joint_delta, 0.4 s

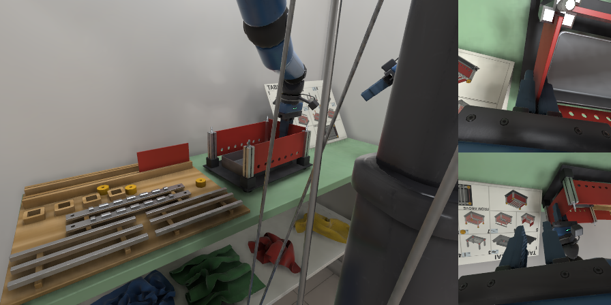R joints 47 2 109 48 -108 -78, 433 -361 251, 47 53 -70, -75 66 0, 26. L joints -39 40 36 -4 -74 66, 531 -129 98, 7 3 -100, -44 90 0, 7. Torso joints 845. Base. Camera -283 260 362, 91 -20 -35, -22 -98 0

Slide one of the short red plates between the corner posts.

R500500500500500500500 L500515450500535503493 B500500500
